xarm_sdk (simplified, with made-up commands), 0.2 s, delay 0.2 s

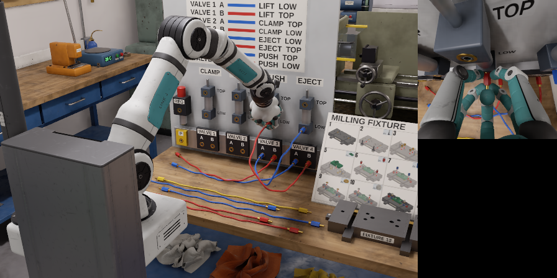R 796 -66 196, 62 16 -77, -64 -46 -61, 24, tips 0 -25 147, 22 -8 146, 2 14 146, 12 -17 93, -13 1 146. Base. Camera -719 -663 799, 81 45 -38, 47 -88 -3
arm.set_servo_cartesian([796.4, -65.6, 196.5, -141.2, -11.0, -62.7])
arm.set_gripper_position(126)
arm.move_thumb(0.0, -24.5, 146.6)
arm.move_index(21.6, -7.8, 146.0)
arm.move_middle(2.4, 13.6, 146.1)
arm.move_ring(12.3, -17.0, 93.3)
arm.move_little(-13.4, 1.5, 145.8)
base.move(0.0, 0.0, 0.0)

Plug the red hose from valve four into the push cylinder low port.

arm.set_servo_cartesian([802.5, -63.7, 196.5, -140.9, -11.2, -62.7])
arm.set_gripper_position(47)
arm.move_thumb(0.0, -23.5, 146.1)
arm.move_index(26.6, -6.5, 148.0)
arm.move_middle(-2.7, -1.1, 138.1)
arm.move_ring(12.0, -16.7, 94.0)
arm.move_little(0.5, 3.0, 137.9)
